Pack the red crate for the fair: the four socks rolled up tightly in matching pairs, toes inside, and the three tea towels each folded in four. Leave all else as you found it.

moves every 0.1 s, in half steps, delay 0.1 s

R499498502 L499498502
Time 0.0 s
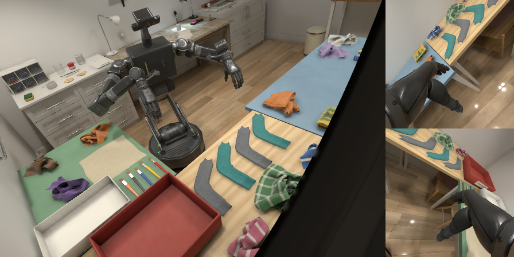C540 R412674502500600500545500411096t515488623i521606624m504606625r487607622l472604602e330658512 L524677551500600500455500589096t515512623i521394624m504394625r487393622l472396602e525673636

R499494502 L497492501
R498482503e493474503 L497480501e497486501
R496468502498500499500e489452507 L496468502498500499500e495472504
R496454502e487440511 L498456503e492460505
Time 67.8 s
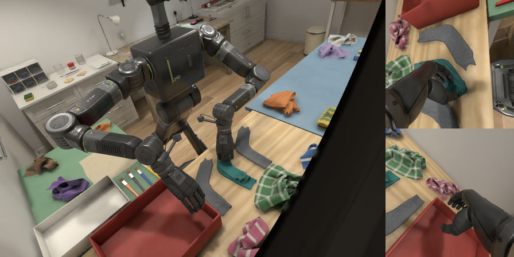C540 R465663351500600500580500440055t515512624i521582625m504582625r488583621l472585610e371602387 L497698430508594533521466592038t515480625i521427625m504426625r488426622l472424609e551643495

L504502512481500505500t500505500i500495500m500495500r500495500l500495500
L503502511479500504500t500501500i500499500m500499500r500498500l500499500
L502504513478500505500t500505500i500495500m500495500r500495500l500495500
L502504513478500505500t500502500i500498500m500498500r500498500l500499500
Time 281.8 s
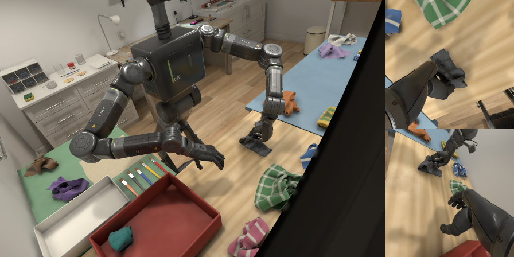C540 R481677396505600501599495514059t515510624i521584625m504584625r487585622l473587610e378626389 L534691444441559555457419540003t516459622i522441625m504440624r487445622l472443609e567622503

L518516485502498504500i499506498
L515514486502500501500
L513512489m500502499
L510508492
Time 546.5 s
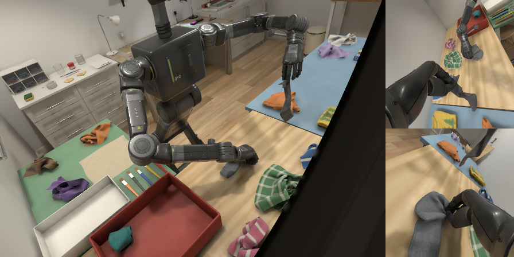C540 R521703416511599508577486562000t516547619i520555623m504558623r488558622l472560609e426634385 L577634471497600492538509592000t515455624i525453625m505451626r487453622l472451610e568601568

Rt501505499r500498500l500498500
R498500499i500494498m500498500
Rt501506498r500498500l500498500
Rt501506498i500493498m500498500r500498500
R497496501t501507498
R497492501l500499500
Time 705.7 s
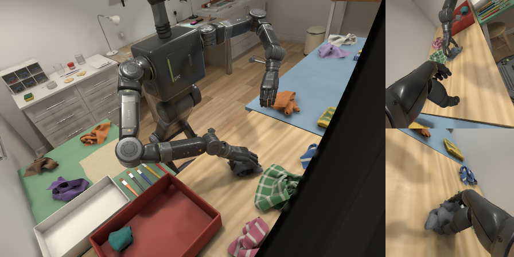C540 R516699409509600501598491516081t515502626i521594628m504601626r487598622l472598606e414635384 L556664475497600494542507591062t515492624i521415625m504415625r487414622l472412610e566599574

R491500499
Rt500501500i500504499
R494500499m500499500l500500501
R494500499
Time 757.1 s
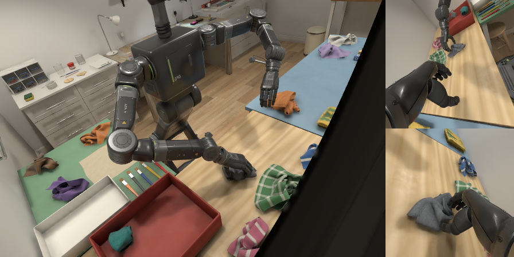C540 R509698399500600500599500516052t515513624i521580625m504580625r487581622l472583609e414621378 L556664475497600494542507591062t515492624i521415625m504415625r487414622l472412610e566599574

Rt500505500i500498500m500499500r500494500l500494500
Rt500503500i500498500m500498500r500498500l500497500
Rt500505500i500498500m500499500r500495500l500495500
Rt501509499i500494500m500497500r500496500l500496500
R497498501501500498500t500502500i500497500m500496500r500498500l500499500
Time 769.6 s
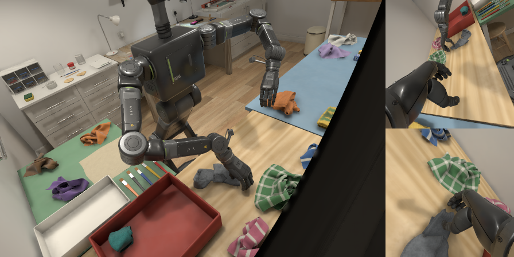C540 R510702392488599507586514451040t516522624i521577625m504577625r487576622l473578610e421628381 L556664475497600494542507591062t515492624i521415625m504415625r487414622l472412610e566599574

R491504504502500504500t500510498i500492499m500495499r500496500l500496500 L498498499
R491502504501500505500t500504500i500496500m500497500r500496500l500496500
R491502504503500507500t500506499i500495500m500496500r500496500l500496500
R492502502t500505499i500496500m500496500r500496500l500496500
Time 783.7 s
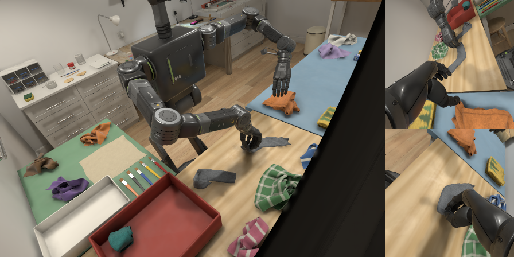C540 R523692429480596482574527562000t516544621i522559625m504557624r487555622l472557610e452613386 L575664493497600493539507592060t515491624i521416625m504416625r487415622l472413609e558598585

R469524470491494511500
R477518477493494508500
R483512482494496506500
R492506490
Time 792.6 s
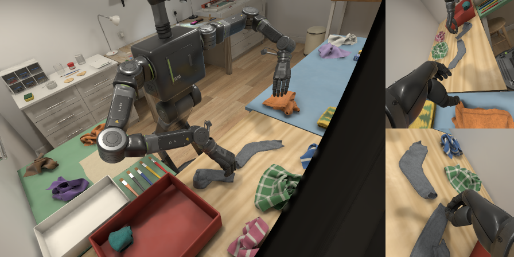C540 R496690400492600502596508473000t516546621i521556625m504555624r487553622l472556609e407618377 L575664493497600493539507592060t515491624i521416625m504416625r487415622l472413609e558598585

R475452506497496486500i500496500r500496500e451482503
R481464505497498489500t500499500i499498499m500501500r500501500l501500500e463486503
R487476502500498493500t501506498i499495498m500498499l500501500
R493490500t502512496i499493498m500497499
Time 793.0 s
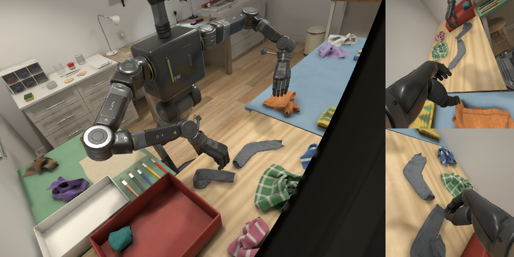C540 R492682402502600499597498475000t515542624i521554625m504554625r487550622l473552609e397614378 L575664493497600493539507592060t515491624i521416625m504416625r487415622l472413609e558598585

Rt502514495i499492497m500496499
R500500500500500500500t501504499i500496499m500499500
Rt501501500i500497499
hold
hold
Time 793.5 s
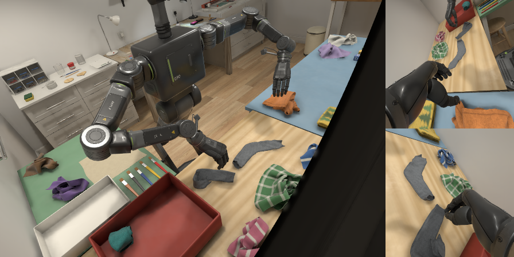C540 R492681402503600499597497476000t515543624i521553626m504552625r487551622l472553609e396613378 L575664493497600493539507592060t515491624i521416625m504416625r487415622l472413609e558598585

R501506498t501499499i500500499m500502500r500503500l500503500
R504512498t501497500l500504500
R505518499499502497500t500490501i500507500m500509501r500510500l500510500
R507524500t500495500i500503500m500503500r500504500l500505500
R508528498499502497500t500491500i500508500m500507500r500508500l500507500
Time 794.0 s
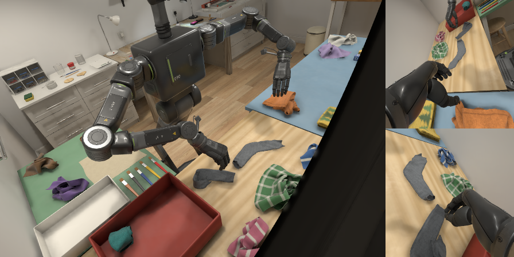C540 R493683402503600499597497475000t515540624i521555625m504555625r487555622l472557609e397615378 L575664493497600493539507592060t515491624i521416625m504416625r487415622l472413609e558598585

R508528498499504497500t500497500i500502500m500501500r500502500l500502500
R507530500500504496500t500492500i500507500m500507500r500507500l500507500
R505530499t500497500i500503500m500503500r500503500l500503500
R505530499499502497500t500492500i500508500m500508500r500508500l500508500
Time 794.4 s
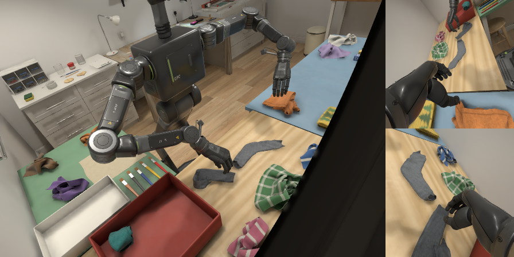C540 R495690402505600499596494473013t515532624i521561625m504561625r487562622l472563609e398620379 L575664493497600493539507592060t515491624i521416625m504416625r487415622l472413609e558598585

R505530499t500498500i500502500m500503500r500502500l500502500
R504532498498500499500t500493500i500507500m500507500r500507500l500507500
R502532497t500490500i500510500m500510500r500510500l500510500
R503528499t500489500i500510500m500510500l500510500
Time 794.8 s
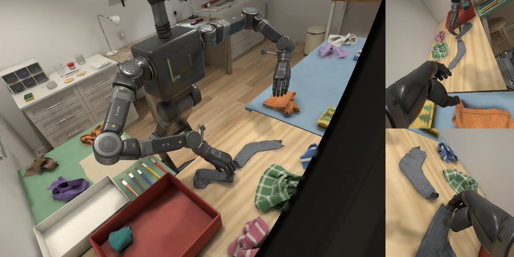C540 R496697401506600498596493473025t515527624i521567625m504567625r487568622l472569609e400624380 L575664493497600493539507592060t515491624i521416625m504416625r487415622l472413609e558598585

R501524498i500507500
R501518498e506506501
R498514499t500502500i500498500m500498500r500498499l501498500e504502500
R498508499499500497500t501504500i500499500m500499500r500496499
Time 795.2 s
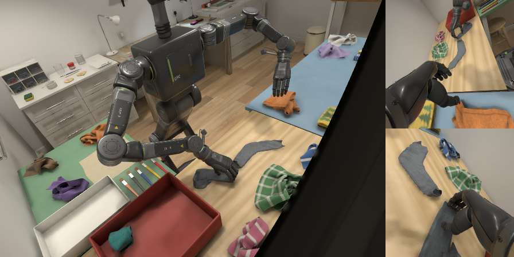C540 R497702401507600498596493473046t515516624i521577625m504577625r487577622l472579609e401627381 L575664493497600493539507592060t515491624i521416625m504416625r487415622l472413609e558598585

Rt501511500i500496500m500498500r500495500l500495500
R497510498499500495500t502516498i500495499m500498499
R497510498499500495500t502518497i499493499m500497499
R497510498499500495500t502514497i499493499m500496499r500497500l500497500
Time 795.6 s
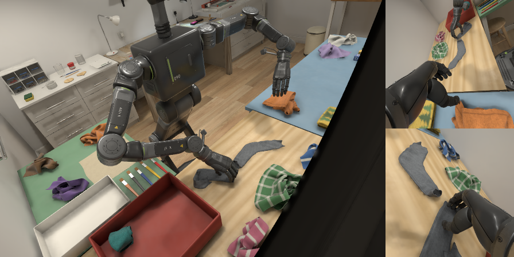C540 R497702401509600497596491473036t515523624i521573625m504575625r487573622l472575609e401627381 L575664494497600493539507592060t515491624i521416625m504416625r487415622l472413609e558598585

R498506499499500495500t501509499m500496500r500497500l500497500
R498504499499500495500i500496500m500496500r500496500l500496500
R498504499499500495500t500503500i500496500m500496500r500496500l500496500
R497504498499500495500t500503500i500495500m500496500r500496500l500495500
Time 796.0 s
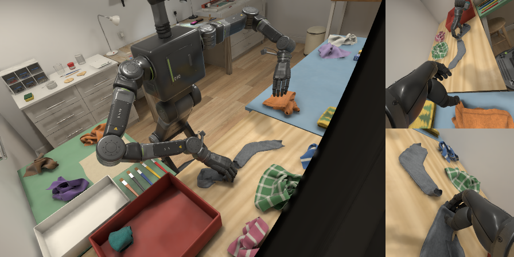C540 R497703401512599497595488473015t516538621i520567624m504570624r487569622l472571609e399629382 L575664493497600493539507592060t515491624i521416625m504416625r487415622l472413609e558598585

R497504498499500495500t500503499i500496499m500496499r500496500
R498502499499500495500t500503500i500496499m500496500r500496500l501496500
R498502499t500502500i500497499m500496500
R498502499500500496500t500502500r500498500l500497500
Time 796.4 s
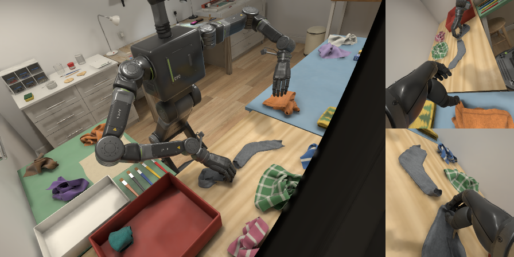C540 R497703401516599495595484473006t516542620i520562624m504566624r487564622l472566609e397630383 L575664493497600493539507592060t515491624i521416625m504416625r487415622l472413609e558598585

R498502499499500495500t500502500i500497500m500497500r500498500
Rt500502500r500497500l500498500
Rt500502500i500496500m500498500l500498500
Rt500503499i500496499m500498499r500498500l500498500
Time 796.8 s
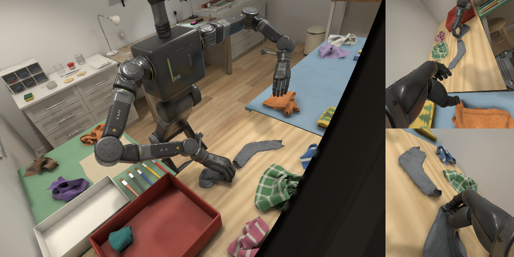C540 R497703401519598495594481473002t516544620i520560624m504562624r487561622l472563609e396631384 L575664493497600493539507592060t515491624i521416625m504416625r487415622l472413609e558598585

Rt500504499i500495499m500498500r500498500l500498500
Rm500498500l500498500
hold
Rt500505499i500494499m500498500r500498500l500498500
Ri500494498
Rm500498499
Rt500506498i500493498m500497499r500498500l500498500
R497500498
R494488499
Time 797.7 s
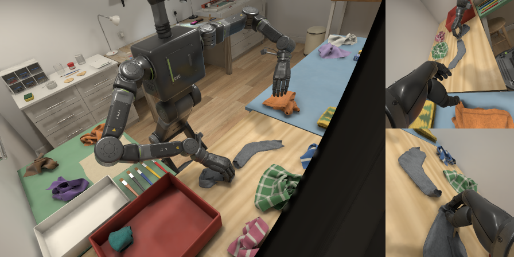C540 R497703401519598495594480473000t516545621i521560625m504559624r487557622l472559609e396631384 L575664493497600493539507592060t515491624i521416625m504416625r487415622l472413609e558598585

R492472498501498503500
R490452497t500507498i499493498
R489436498502496501500
R488426500500494500500m500498500r500499500l500499500
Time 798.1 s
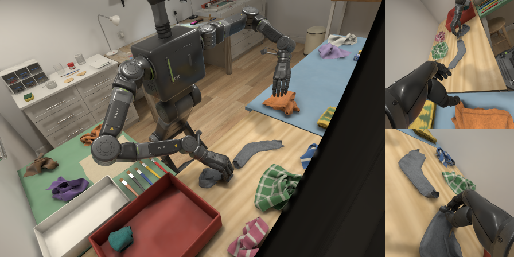C540 R496698401518598495595482474000t516544622i521560625m504558624r487555622l472557609e394627383 L575664493497600494539507592060t515491624i521416625m504416625r487415622l472413609e558598585

R488422500500494500500i500491497m500497499e482448487
R488420500499494497500t501507497e480448490
R488420500500494496500t501508497r500499500l500499500
R488420500500494496500
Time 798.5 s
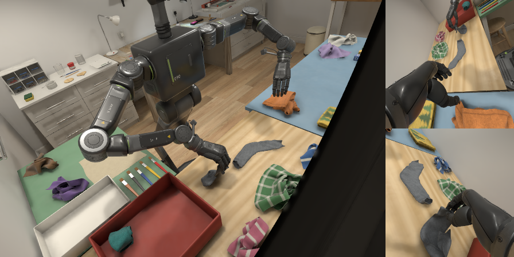C540 R493681401519598495596481478000t516545622i521560625m504557624r487555622l472556609e390617380 L575664493497600494539507592060t515491624i521416625m504416625r487415622l472413609e558598585

R488420500499494495500
R491422499499492495500
R495422501500492496500
R501424503500492493500
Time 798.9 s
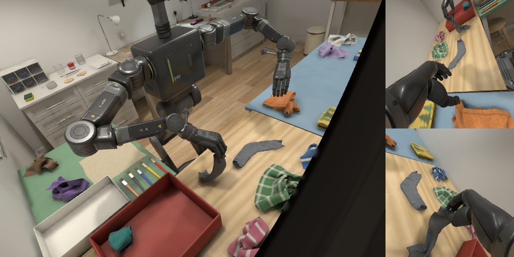C540 R491665401523597496596477483000t516545622i521560625m504557624r487554622l472556609e384608381 L575664493497600493539507592060t515491624i521416625m504416625r487415622l472413609e558598585

R509424505500490493500
R522420511500488493500e509470493
R535420516501488491500e528470489
R543424521499490490500e535472484
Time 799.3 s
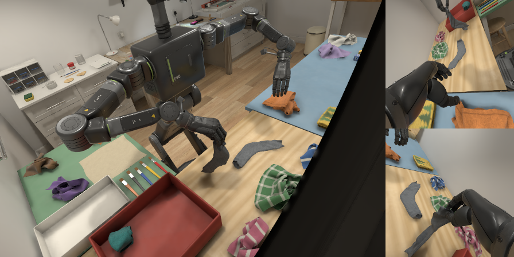C540 R493648403528596497596472490000t516545622i521560625m504557624r487554622l472556609e382602381 L575664493497600493539507592060t515491624i521416625m504416625r487415622l472413609e558598585

R548432524499490490500
R552444529501488491500
R552460529501488491500
R551478528500490493500
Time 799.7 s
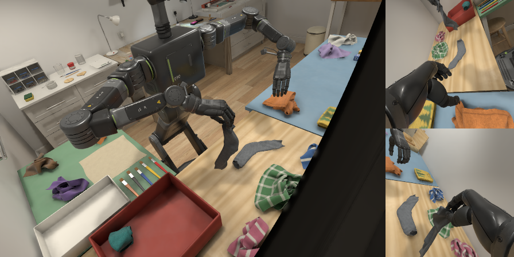C540 R504634409534594500594466498000t517545622i521560625m504557624r487554622l472556609e392597377 L575664493497600494539507592060t515491624i521416625m504416625r487415622l472413609e558598585

R549492527500490496500
R553498528500492496500
R555498529500492496500
R556500531499492497500
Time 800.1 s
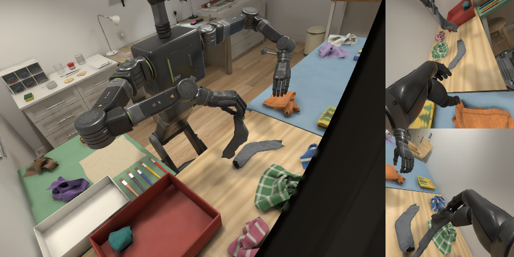C540 R516631415538593502592462505000t517545622i521560625m504557624r487554622l472556609e405597375 L575664493497600494539507592060t515491624i521416625m504416625r487415622l472413609e558598585

R558498532499492497500e568500499
R559498533501492498500e571498503
R564498534501492498500e571502506
R565502535499492497500e574504509
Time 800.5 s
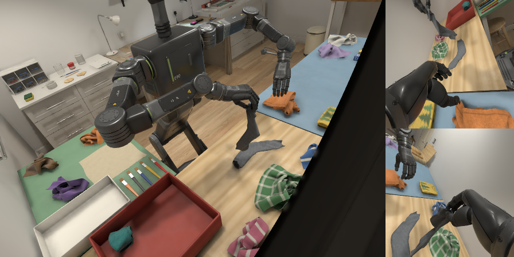C540 R528630422539592505591461510000t517545622i521560625m504557624r487554622l472556609e420598375 L575664493497600493539507592060t515491624i521416625m504416625r487415622l472413609e558597585

R567498536500492496500
R568498538499492497500
R571496541499492497500
R573498542502492497500
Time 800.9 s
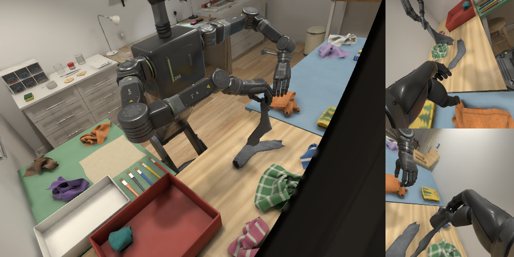C540 R543631430539592507590460516000t517545622i521560625m504557624r487554622l472556609e437598378 L575664493497600494539507592060t515491624i521416625m504416625r487415622l472413609e558598585

R573498542502492497500
R570498540499492497500e572494536
R563498535499494497500e563490535 Le500502500
R549496527499496497500
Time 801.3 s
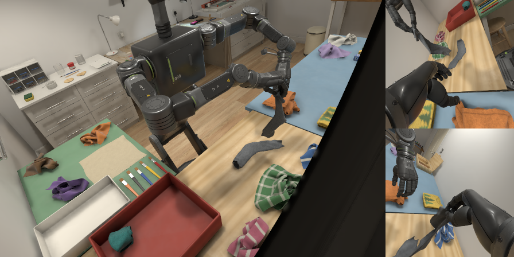C540 R560631439540591510589459521000t517545622i521560625m504557624r487554622l472556609e453598385 L575664493497600494539507592060t515491624i521416625m504416625r487415622l472413609e558597585

R532498517501498498500
R514494508
hold
hold
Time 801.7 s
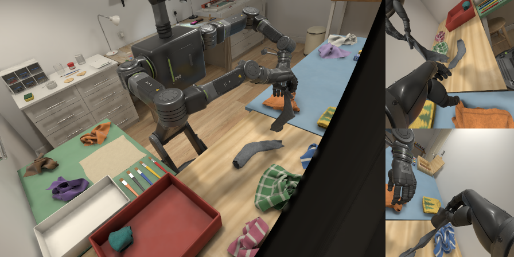C540 R568631444540591511588458523000t517545622i521560625m504557624r487554622l472556609e460597389 L575664493497600494539507592060t515491624i521416625m504416625r487415622l472413609e558598585

hold
hold
hold
hold
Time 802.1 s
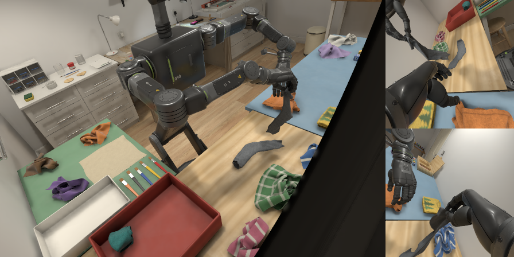C540 R568631444541591511588458523000t517545622i521560625m504557624r487554622l472556609e460598389 L575664493497600494539507592060t515491624i521416625m504416625r487415622l472413609e558598585

hold
hold
hold
hold
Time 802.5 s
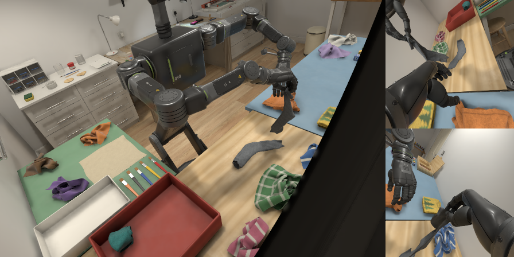C540 R568631444541591511588458523000t517545622i521560625m504557624r487554622l472556609e460598389 L575664493497600494539507592060t515491624i521416625m504416625r487415622l472413609e558598585

hold
hold
hold
hold
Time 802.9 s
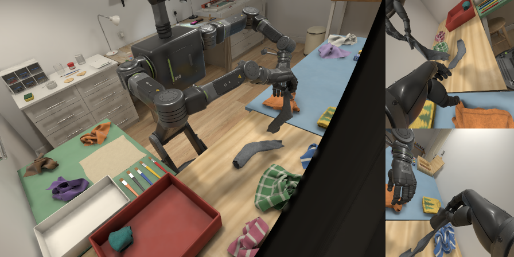C540 R568631444541591511588458523000t517545622i521560625m504557624r487554622l472556609e460598389 L575664493497600494539507592060t515491624i521416625m504416625r487415622l472413609e558598585

hold
hold
hold
hold
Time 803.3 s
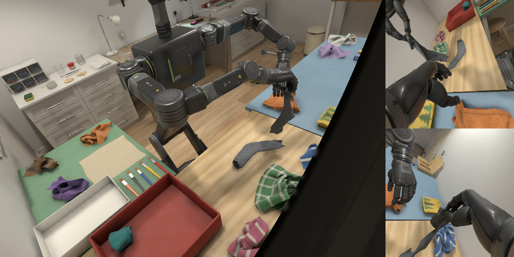C540 R568631444541591511588458523000t517545622i521560625m504557624r487554622l472556609e460598389 L575664493497600494539507592060t515491624i521416625m504416625r487415622l472413609e558598585

hold
hold
hold
hold
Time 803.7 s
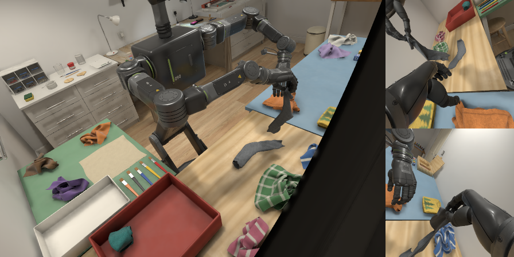C540 R568631444541591511588458523000t517545622i521560625m504557624r487554622l472556609e460598389 L575664493497600494539507592060t515491624i521416625m504416625r487415622l472413609e558598585

hold
hold
hold
hold
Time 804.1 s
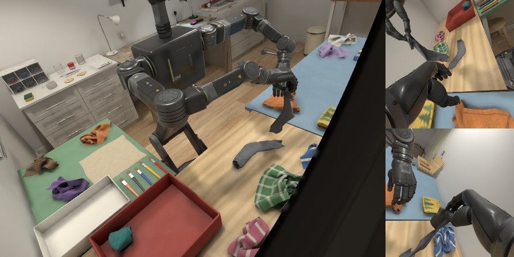C540 R568631444541591511588458523000t517545622i521560625m504557624r487554622l472556609e460598389 L575664493497600494539507592060t515491624i521416625m504416625r487415622l472413609e558598585

hold
hold
hold
hold
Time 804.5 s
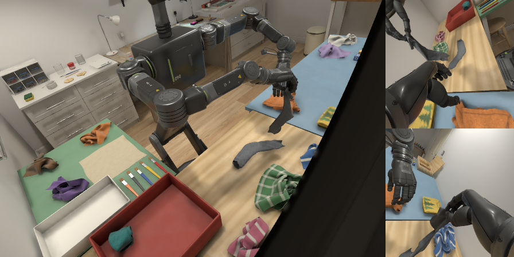C540 R568631444541591511588458523000t517545622i521560625m504557624r487554622l472556609e460598389 L575664493497600494539507592060t515491624i521416625m504416625r487415622l472413609e558598585

hold
hold
hold
hold
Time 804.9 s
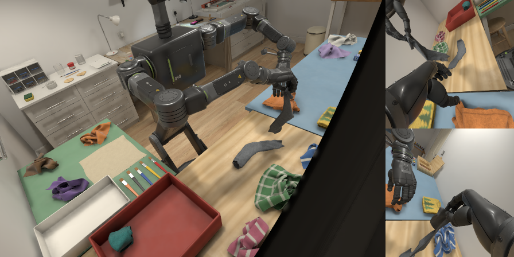C540 R568631444541591511588458523000t517545622i521560625m504557624r487554622l472556609e460598389 L575664493497600494539507592060t515491624i521416625m504416625r487415622l472413609e558598585

hold
hold
hold
hold
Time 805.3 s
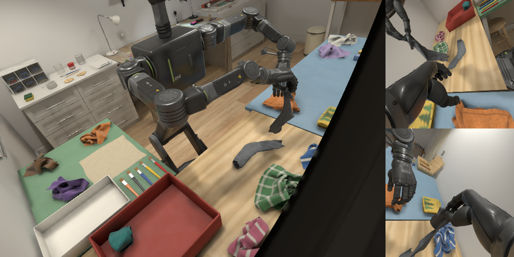C540 R568631444541591511588458523000t517545622i521560625m504557624r487554622l472556609e460598389 L575664493497600494539507592060t515491624i521416625m504416625r487415622l472413609e558598585

hold
hold
R499498502497494501500
R499500502494490499500
